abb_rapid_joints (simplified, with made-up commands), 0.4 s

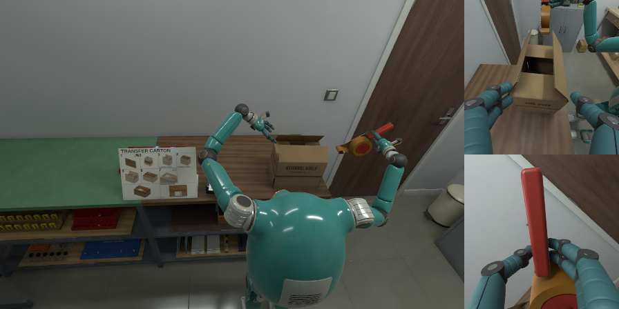R joints 25 45 46 109 56 -66 129, 511 -560 356, 100 -3 -7, -7 -64 -77, 15, tips 0 -17 145, 12 15 146, -12 16 146. L joints 89 47 -39 79 114 -80 54, 520 16 352, 0 -77 -64, -100 1 0, 91, tips 0 55 145, 12 -54 147, -12 -54 147. Torso joints 480. Base. Camera -538 329 1135, 75 -7 -66, -6 -100 4
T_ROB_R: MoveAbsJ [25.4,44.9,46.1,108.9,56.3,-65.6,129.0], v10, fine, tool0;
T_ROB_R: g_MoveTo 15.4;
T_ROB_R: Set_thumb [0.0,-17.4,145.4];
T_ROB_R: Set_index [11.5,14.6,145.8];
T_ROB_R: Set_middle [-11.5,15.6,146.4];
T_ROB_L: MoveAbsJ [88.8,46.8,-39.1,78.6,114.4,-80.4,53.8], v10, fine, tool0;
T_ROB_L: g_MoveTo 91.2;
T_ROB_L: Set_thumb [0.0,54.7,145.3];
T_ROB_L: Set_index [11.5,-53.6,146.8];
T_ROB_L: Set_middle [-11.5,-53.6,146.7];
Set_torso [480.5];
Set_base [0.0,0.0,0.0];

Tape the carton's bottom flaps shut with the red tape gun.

T_ROB_R: MoveAbsJ [21.3,34.3,48.3,108.7,57.4,-61.7,133.9], v200, fine, tool0;
T_ROB_R: g_MoveTo 0.6;
T_ROB_R: Set_thumb [0.0,10.0,130.9];
T_ROB_R: Set_index [11.5,-8.6,134.8];
T_ROB_R: Set_middle [-11.5,-9.3,134.3];
T_ROB_L: MoveAbsJ [88.7,41.7,-41.7,78.4,110.3,-75.8,53.2], v150, fine, tool0;
T_ROB_L: g_MoveTo 91.4;
T_ROB_L: Set_thumb [0.0,55.1,145.3];
T_ROB_L: Set_index [11.5,-53.6,146.6];
T_ROB_L: Set_middle [-11.5,-53.6,146.4];
Set_base [0.0,-0.1,0.0];
